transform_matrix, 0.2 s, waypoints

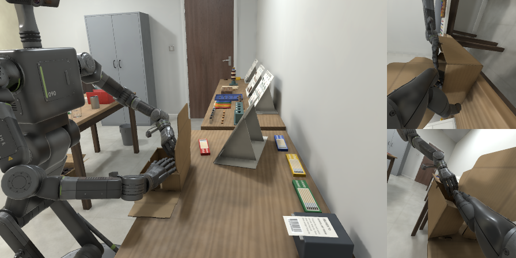R 422 28 13, -6 58 -81, 25 79 55, 27, tips 50 106 73, 26 143 97, 4 153 102, -18 145 98, -40 123 85. L 439 232 45, 66 -5 -75, -3 100 -9, 50, tips 16 -14 125, 21 -79 125, 4 -79 125, -13 -80 122, -28 -81 110. Base. Camera 811 -826 535, -25 92 -31, 97 25 -4
right matrix: -0.966 0.251 -0.064 0.422 0.168 0.794 0.584 0.028 0.198 0.553 -0.809 0.013; gripper: 0.027; thumb: 0.050 0.106 0.073; index: 0.026 0.143 0.097; middle: 0.004 0.153 0.102; ring: -0.018 0.145 0.098; little: -0.040 0.123 0.085
left matrix: -0.750 -0.033 0.661 0.439 -0.086 0.995 -0.048 0.232 -0.656 -0.093 -0.749 0.045; gripper: 0.050; thumb: 0.016 -0.014 0.125; index: 0.021 -0.079 0.125; middle: 0.004 -0.079 0.125; ring: -0.013 -0.080 0.122; little: -0.028 -0.081 0.110
base: 0.000 0.000 0.000

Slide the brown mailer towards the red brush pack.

right matrix: -0.964 0.258 -0.069 0.419 0.167 0.787 0.594 0.027 0.208 0.561 -0.801 0.003; gripper: 0.029; thumb: 0.051 0.105 0.074; index: 0.027 0.143 0.098; little: -0.040 0.122 0.086
left matrix: -0.775 -0.037 0.631 0.438 -0.090 0.995 -0.052 0.232 -0.626 -0.097 -0.774 0.051; thumb: 0.015 -0.014 0.125; little: -0.028 -0.081 0.109
